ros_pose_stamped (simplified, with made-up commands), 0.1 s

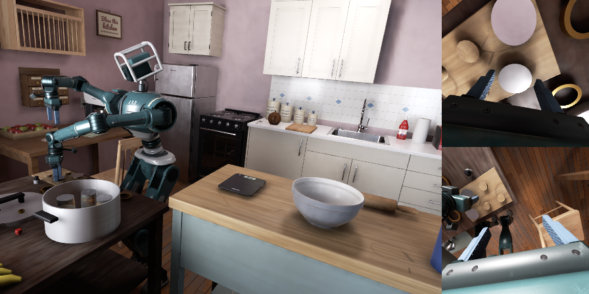R 398 -299 286, -1 0 -100, 0 -100 0, 100. L 462 -92 32, 0 0 -100, 46 89 0, 76. Base. Camera 923 1426 633, -72 -64 -27, -68 73 8
right_pose: {position: {x: 0.3982, y: -0.2991, z: 0.2865}, orientation: {x: 1.000, y: 0.000, z: -0.006, w: 0.001}}
right_gripper: {position: 0.0997}
left_pose: {position: {x: 0.4622, y: -0.0921, z: 0.0315}, orientation: {x: -0.235, y: -0.972, z: 0.001, w: 0.002}}
left_gripper: {position: 0.0757}
base: {forward: 0.0000, left: 0.0000, turn_left: 0.000}

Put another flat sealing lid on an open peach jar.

left_pose: {position: {x: 0.4621, y: -0.0922, z: 0.0325}, orientation: {x: -0.236, y: -0.972, z: -0.002, w: -0.001}}
left_gripper: {position: 0.0507}
base: {forward: 0.0001, left: -0.0001, turn_left: 0.000}
